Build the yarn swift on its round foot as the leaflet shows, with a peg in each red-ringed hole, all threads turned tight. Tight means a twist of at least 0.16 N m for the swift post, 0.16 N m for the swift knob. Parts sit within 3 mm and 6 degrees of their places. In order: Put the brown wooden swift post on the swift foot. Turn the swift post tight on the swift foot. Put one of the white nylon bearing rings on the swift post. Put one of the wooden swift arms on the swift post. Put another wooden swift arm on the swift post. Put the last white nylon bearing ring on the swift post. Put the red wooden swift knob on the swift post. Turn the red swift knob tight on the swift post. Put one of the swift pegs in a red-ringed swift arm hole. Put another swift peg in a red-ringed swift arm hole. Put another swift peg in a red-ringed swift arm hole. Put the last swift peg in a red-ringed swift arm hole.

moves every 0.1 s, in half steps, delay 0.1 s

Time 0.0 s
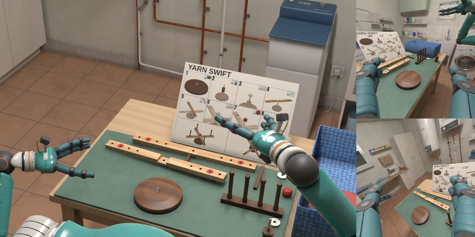C534 R546689539455507589586532541126t500425646i512574647m488574647e616745476 L438742564597507522522499402126t500575645i512426647m488426647e380793501

hold
B501503498
B503509493
B505517486
B507524480
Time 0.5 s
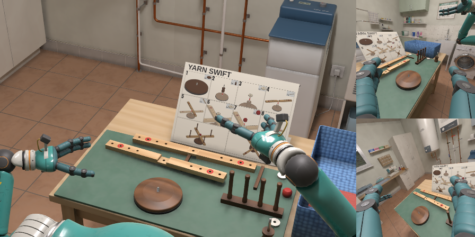C534 R545689539456507590586532540126t500425646i512574647m488574647e615745476 L438742566598507521521500402126t500575645i512426647m488426647e379793503

B509529477
B509529476
B508527478
B507522482
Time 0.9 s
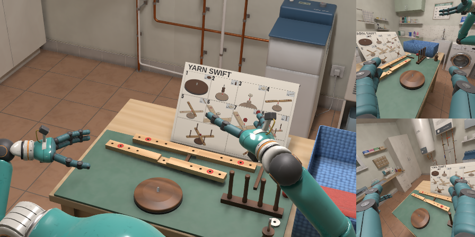C534 R540689541463507593589532533126t500425646i512574647m488574647e606745473 L435742575599507514514499401126t500575645i512426647m488426647e372793515

B505515487
hold
hold
hold
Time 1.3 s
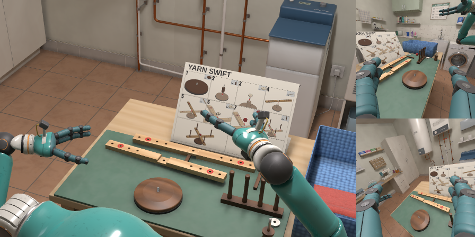C534 R538689542466507594590532531126t500425646i512574647m488574647e601745471 L434742580599507511511499401126t500575645i512426647m488426647e369793523

hold
hold
hold
hold
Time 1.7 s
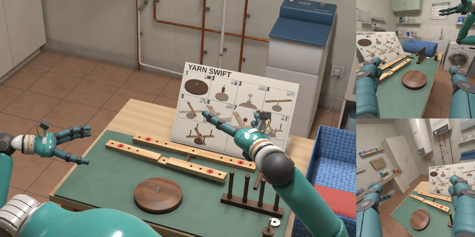C534 R538689542466507594590532531126t500425646i512574647m488574647e601744471 L434742579599507511511499401126t500575645i512426647m488426647e369793523

hold
hold
hold
R506512498496500492500t500507500i500493500m500493500
R512526498491498482500t500512500i500488500m500488500
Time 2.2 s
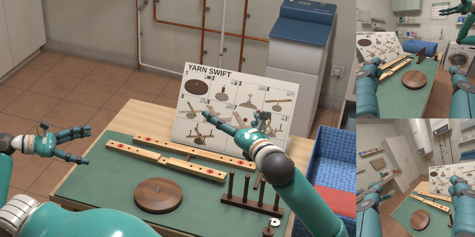C534 R539689542466507594590532531126t500425646i512574647m488574647e601745471 L434742579599507511511499401126t500575645i512426647m488426647e369793523

R516538497485496473500t500511500i500489500m500489500
R520546495483494467500t500509499i500490499m500490499
R524552495481494461500t500507500i500489500m500489500
R526556497478492459500t500506500i500489500m500489500
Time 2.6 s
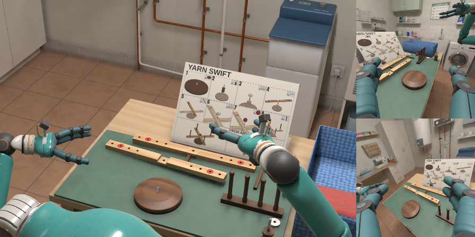C534 R542697541466522591594518531105t500438646i512560647m488560647e602744467 L434742579599507511511499401126t500575645i512426647m488426647e369793523

R524558497478488459500t500506500i500488500m500488500
R524558497477486461500t500507500i500489500m500489500
R526558497477484461500t500507500i500489500m500489500
R526558495475482461500t500508500i500488500m500488500
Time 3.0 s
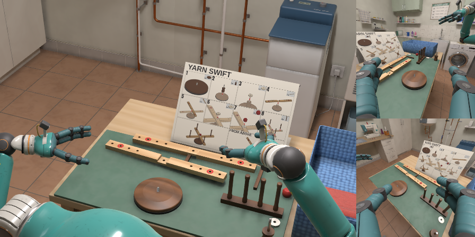C534 R548710540469546583592494538083t500446646i512547647m488547647e604741462 L434742579599507511511499401126t500575645i512426647m488426647e369793523

R526558497475482463500t500508500i500489500m500489500
R526558497475480465500t500509500i500495500m500495500
R524560497475478465500t500509500i500495500m500495500
R524560497475476467500t500509500i500497500m500497500e500488506
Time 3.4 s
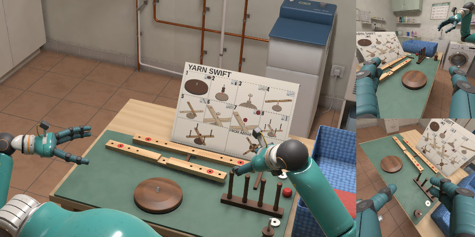C534 R554724539474568569582478553062t500455646i512535647m488535647e604737460 L434742579599507511511499401126t500575645i512426647m488426647e369793523

R526558497475474469500t500503499i500496499m500496499e500492510
R526558499475474471500t500514497i500488497m500488497e500492512
R524560499473472471500t500502500i500499500m500499500e500484512
R524558499473472473500t500512498i500493499m500493499e500472508
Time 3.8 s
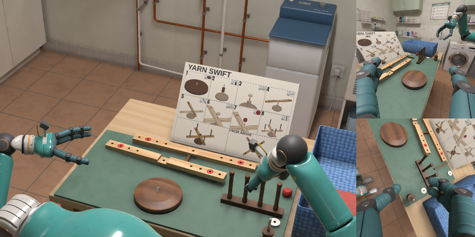C534 R559738538481585550563472572048t500464645i512529646m488529646e604735461 L434742579599507511511499401126t500575645i512426647m488426647e369794523

R526558499473472477500t500498501i500506501m500506501e500474508
R526560497471470479500e500478512
R524560499471470481500e497480520
R524560499473470481500e497484520
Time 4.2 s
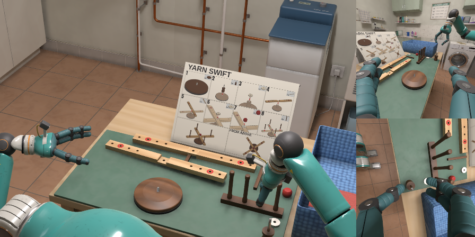C534 R565751537489596527540480589043t500469645i512529646m488529646e604729464 L434742579599507511511499401126t500575645i512426647m488426647e369794523

R522554499475472485500e495490526
R518544499476476489500e495492526
R514534499482482491500e495494522
R508524498488488494500e497498514
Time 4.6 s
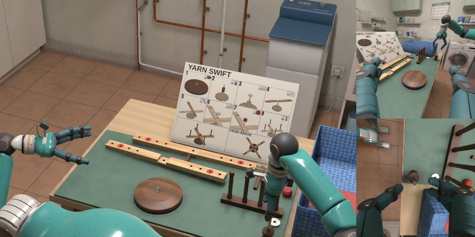C534 R570763536497600506519495598048t500467645i512532646m488532646e603727469 L434742579599507511511500401126t500575645i512426647m488426647e369793523

R504514498494492498500e498498508
hold
hold
R500500500
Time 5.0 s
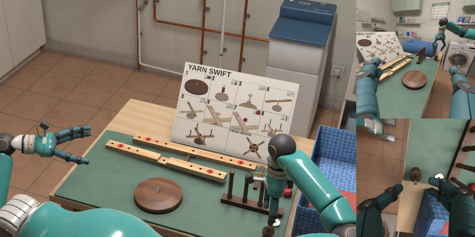C534 R571766536500600500512500599048t500467645i512532646m488532646e603726471 L434742579599507511511500401126t500575645i512426647m488426647e369793523

R500502500
R500520500
R502542500
R502562500500502500500
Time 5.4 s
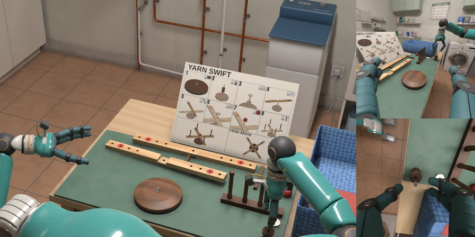C534 R571769536500600500512500599048t500467645i512532646m488532646e603727470 L434742579599507511511499401126t500575645i512426647m488426647e369793523

R502570498
R500562498
R500548500
R500536500
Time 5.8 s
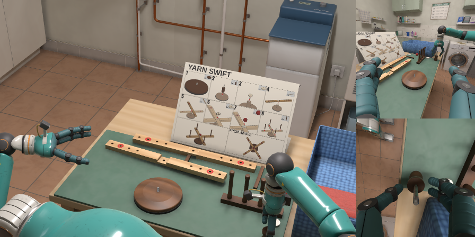C534 R572783536500600500513500599048t500467645i512532646m488532646e603732468 L434742579599507511511499401126t500575645i512426647m488426647e369793523

R500528500
R500518500
hold
hold
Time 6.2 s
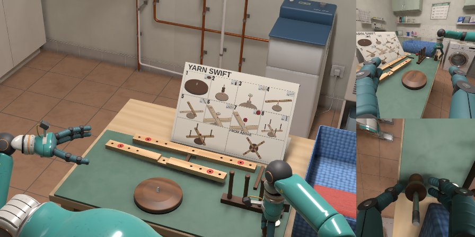C534 R572788536500600500513500599048t500467645i512532646m488532646e603735468 L434742579599507511511499401126t500575645i512426647m488426647e369793523

R500498500t500504500i500496500m500496500
Rt500505500
Ri500496500m500496500
Rt500505500i500496500m500496500
Rt500505500i500496500m500496500
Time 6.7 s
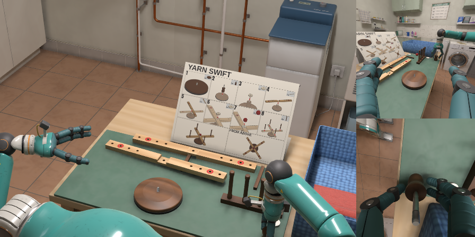C534 R572788536500600500513500599039t500471645i512528646m488528646e603735468 L434742579599507511511499401126t500575645i512426647m488426647e369793523

Rt500505500i500496500m500496500
Rt500505500i500496500m500496500
Rt500505500i500496500m500496500
Rt500505500i500496500m500496500
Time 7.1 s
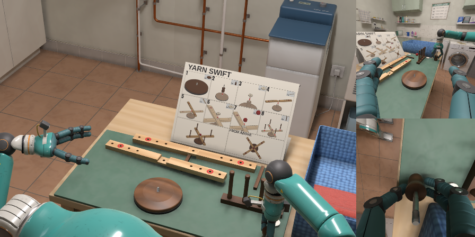C534 R572788536500600500513500599029t500477645i512524646m488524646e603735468 L434742579599507511511499401126t500575645i512426647m488426647e369793523

Rt500505500i500496500m500496500
Rt500505500i500496500m500496500
Rt500501500i500501500m500501500
Rt500512495i500491497m500491497
Rt500524488i500481493m500481493
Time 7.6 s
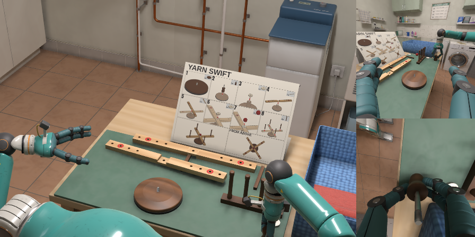C534 R572788536500600500513500599023t500481646i512521647m488521647e603735468 L434742579599507511511499401126t500575645i512426647m488426647e369793523

Rt500532481i500474489m500473489
hold
Ri500474489
Rt500530483m500474489
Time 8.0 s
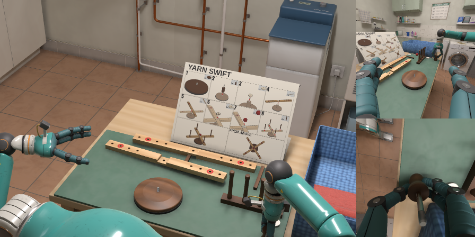C534 R572788536500600500513500599018t500484644i512520646m488520646e603735468 L434742579599507511511499401126t500575645i512426647m488426647e369793523

hold
R498496500
R492480504
R482464511500498500500
R459462526500492500500
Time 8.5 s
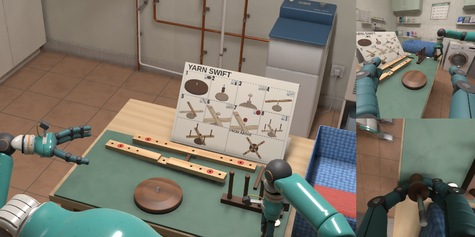C534 R571786536500600500513500599018t500484644i512520646m488519646e603734469 L434742579599507511511499401126t500575645i512426647m488426647e369793523

R434470540500486500500t500529484i500471487m500478490
R418480549500484500500i500470486m500482492e471504587
R410486555500484500500i500468485m500486493e464494593
R408488557500482500500m500489495e459486591
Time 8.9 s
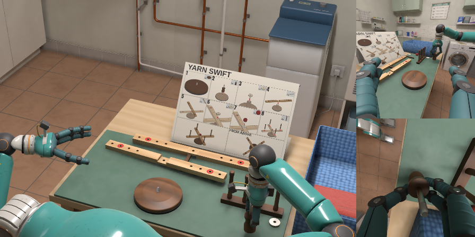C534 R558780544500600500504500600013t500486644i512523647m488510643e599735482 L434742579599507511511499401126t500575645i512426647m488426647e369793523

R408490555500482500500e453484586
R410490555502484500500e445490584
R410492555500484502500t500526486i500469485m500491496e439496582
R408490555500482502500t500520490i500473488m500496498e435480576
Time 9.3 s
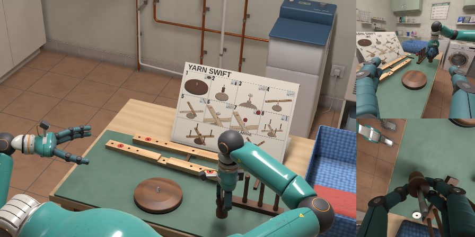C534 R538777556501600500491500600013t500486644i512523647m488510643e588733502 L434742579599507511511499401126t500575645i512426647m488426647e369793523

R410490555502482500500t500519491i500474489m500497499e431476569
R410488555502484500500t500521490i500472488m500496499e423484567
R408490555500484502500t500520491i500473488m500496499
R408488557502484502500t500519491m500497499
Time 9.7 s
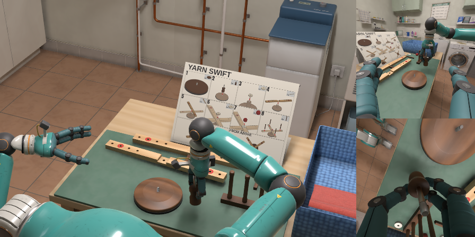C534 R518775568500600500478500598014t500486644i512523647m488511644e572729518 L434742579599507511511499401126t500575645i512426647m488426647e369793523

R410492555502482500500t500521490i500472488m500495498
R418492549502482500500t500524488i500470486m500493497
R428496541500484500500t500526485i500467484m500490496
R449502532500490500500t500526486m500491496
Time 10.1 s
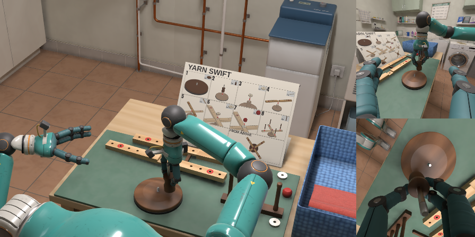C534 R498773579500600500466500594014t500486644i512523647m488511644e553727529 L434742579599507511511499401126t500575645i512426647m488426647e369793523

R467506521t500520490i500472487m500496498
R484504509t500518492i500473488m500498500
R494502504502500502500
hold
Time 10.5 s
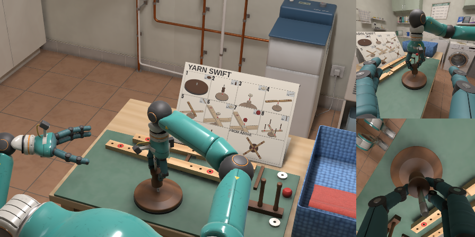C534 R490774584501600500462501592014t500486644i512523647m488511644e543726532 L434742579599507511511499401126t500575645i512426647m488426647e369793523

hold
hold
R502502498502500500500
R506506498504500502500
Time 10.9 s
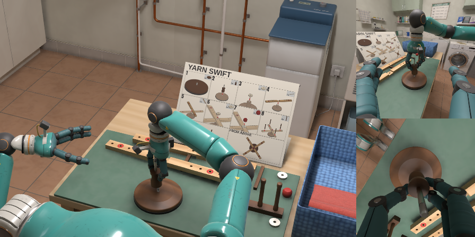C534 R490774584500600500462500592014t500485644i512523647m488511644e543726532 L434742579599507511511499401126t500575645i512426647m488426647e369793523

R510506498506500504500
R508506496506500506500
R506508496504500506500
R504508500
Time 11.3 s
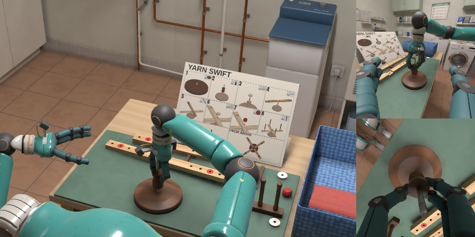C534 R491776584497600504462495592014t500485644i512523647m488511644e547728531 L434742579599507511511499401126t500575645i512426647m488426647e369793523

R502506500i500472487
R500508500
R502508500
R502508500
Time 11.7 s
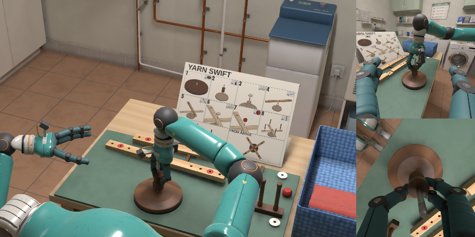C534 R492777584495600505462494592014t500485644i512523647m488511644e549729530 L434742579599507511511499401126t500575645i512426647m488426647e369793523

R500508500
R500510500
R500510500
R500510500
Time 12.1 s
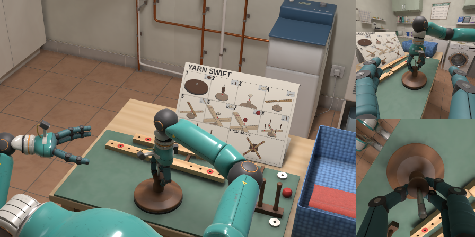C534 R492779584495600504462494592014t500485644i512523646m488511644e549730530 L434742579599507511511499401126t500575645i512426647m488426647e369793523

R500510500
Rt500520491i500471487
Rt500523489i500469485m500496499
Rt500526486i500466483m500493497
Rt500527485i500464482m500491497
R502504500500506500500
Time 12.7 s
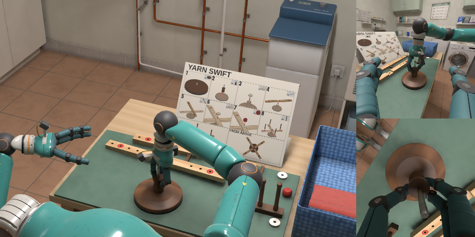C534 R492780584495600505461494592014t500486644i512523646m488511644e549731530 L434742579599507511511499401126t500575645i512426647m488426647e369793523

R500504498500520500500i500464481m500492497
R500504498500532500500
R500504498500538498500
R500504496500540498500
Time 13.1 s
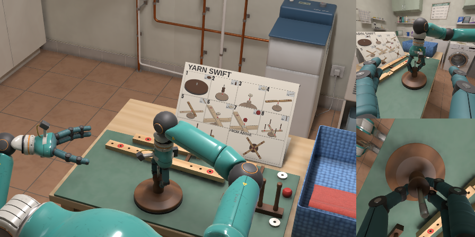C534 R492780583496600505474494596013t500486644i512523646m488510644e549731530 L434742579599507511511499401126t500575645i512426647m488426647e369793523

R500502496498540500500
R500504498498540500500
R500504498500538500500
R500502496500538500500
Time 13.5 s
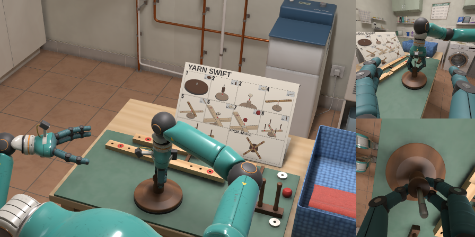C534 R492780583498600506503494600013t500486644i512523646m488510644e549731530 L434742579599507511511499401126t500575645i512426647m488426647e369793523

R500502498500540500500
R500504498500540500500
R500502498500540500500
R500502498498540498500
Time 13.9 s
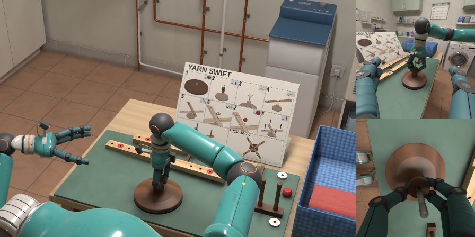C534 R491780582499600507531493595013t500486644i512523646m488510644e549731530 L434742579599507511511499401126t500575645i512426647m488426647e369793523

R498504498498540498500
R500504498500534500500m500494498
R500502498500520500500
hold
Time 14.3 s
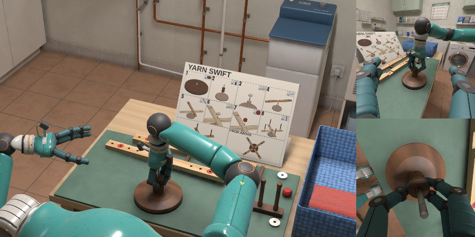C534 R491780582501600507556494583013t500486644i512523646m488510644e547731531 L434742579599507511511499401126t500575645i512426647m488426647e369793523

hold
Rt500518491i500475489m500496498
R502504500t500504498i500493498m500499499
Rt500499500i500501500m500501500
Rt500498500i500502500m500502500
Rt500497500i500503500m500504500
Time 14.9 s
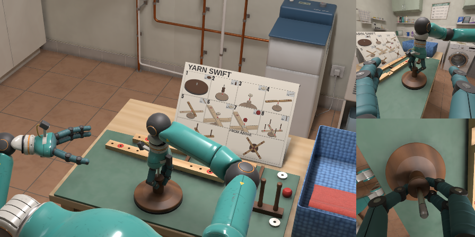C534 R491781582502600507558494581016t500485644i512525646m488511644e547731531 L434742579599507511511499401126t500575645i512426647m488426647e369793523

R500502500t500494500i500504500m500508501
Rt500491501i500504500m500511502
Rt500493501i500501500
Ri500497500m500506501
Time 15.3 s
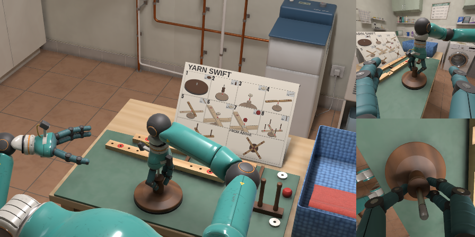C534 R491781582502600507558494581027t500479644i512529647m488518645e547731531 L434742579599507511511499401126t500575645i512426647m488426647e369793523

R496498504494500502500i500495500
R494498508492500504500i500496500
R494498510492498502500
R496500508494500502500
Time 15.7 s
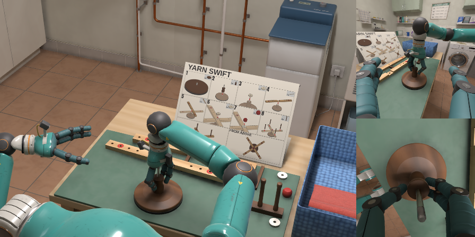C534 R490781583501600503558497581032t500475645i512525647m488523646e545731531 L434742579599507511511499401126t500575645i512426647m488426647e369793523

Rm500501500
R500500500498500500500
Rt500501500i500499500m500499500
Rt500504500i500495500m500496500
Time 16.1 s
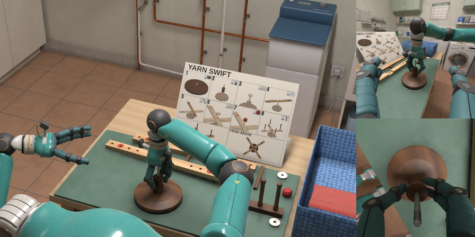C534 R490781584500600500558500581032t500475645i512525646m488524646e543731532 L434742579599507511511499401126t500575645i512426647m488426647e369793523

hold
Rt500504500i500495500m500496500
Rt500504500i500499500m500496500
Rt500504501i500501500m500496501
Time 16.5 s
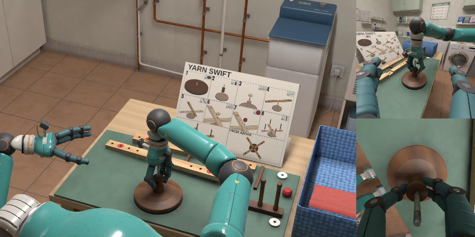C534 R490781584500600500558500581025t500479645i512521647m488521646e543731532 L434742579599507511511499401126t500575645i512426647m488426647e369793523

Rt500501500i500498500m500499500
Rt500513495i500487496m500490496
Rt500522489i500479492m500482492
Rt500522489
Rt500523489i500480493m500481493
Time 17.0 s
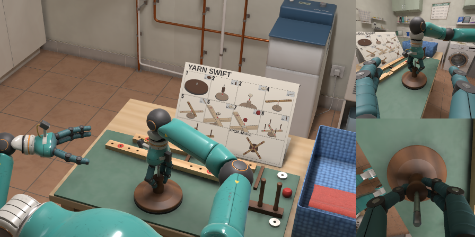C534 R490781584500600500558500581019t500482645i512519646m488518646e543731532 L434742579599507511511499401126t500575645i512426647m488426647e369793523

Rt500524489
Rt500524488i500479492m500480492
Rt500525487i500478491
R500500500500532500500m500479492
R500500502500578500500t500526487
R500500502498602500500t500527486i500477490m500478491e496510502
R500500502498608500500
